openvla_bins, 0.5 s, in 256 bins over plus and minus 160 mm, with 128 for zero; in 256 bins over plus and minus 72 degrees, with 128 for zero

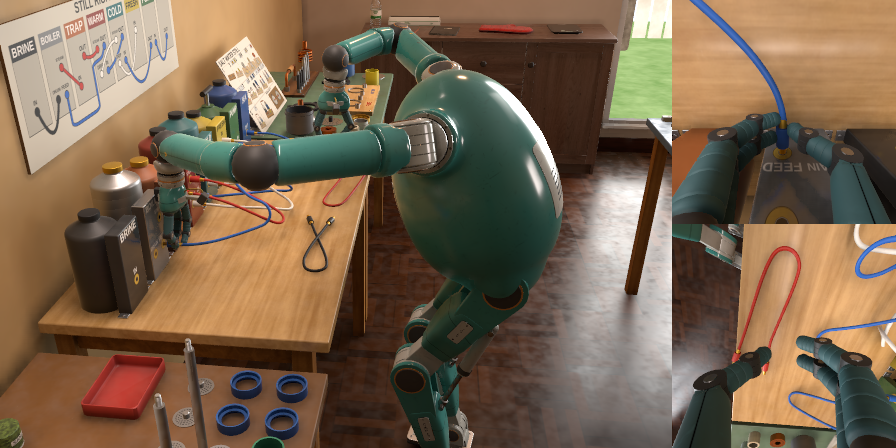R -10 -243 1955, -3 87 49, -99 3 -13, 27, tips 0 -23 145, 12 21 147, -12 21 147. L -371 40 1594, -2 89 45, -18 44 -88, 7, tips 0 12 144, 12 -11 146, -12 -14 146. Base. Camera 821, -2 -89 -45

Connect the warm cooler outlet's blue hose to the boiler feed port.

128 128 128 128 128 128 54 128 128 128 128 128 128 128 128 128 121 127 129 129 126 130 0 128 123 123 128 134 124 128 134 124 128 128 128
